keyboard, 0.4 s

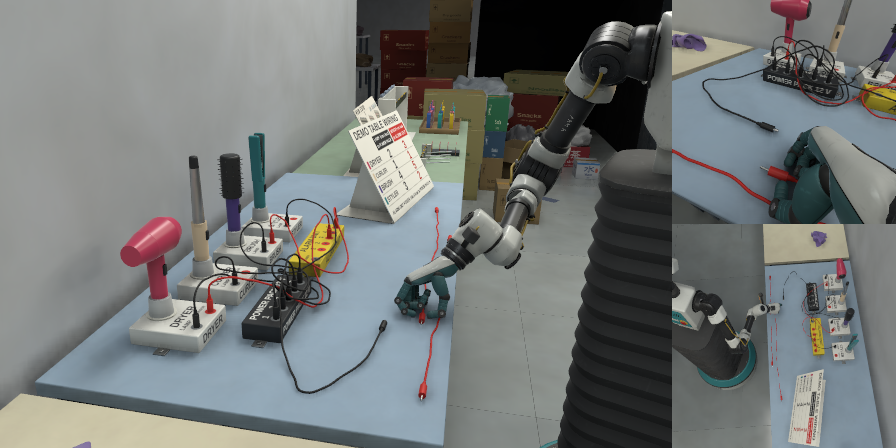R 172 581 1024, -9 87 -48, -98 0 20, 10, tips 17 29 106, 18 64 107, 6 44 73, -10 40 65, -21 39 58. Base. Camera 1379, 0 34 94, 100 0 0

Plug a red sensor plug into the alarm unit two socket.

> f1 x6 thumb 0 5 0 index 0 -4 1 middle 0 0 2 ring 0 0 1 little 0 0 1
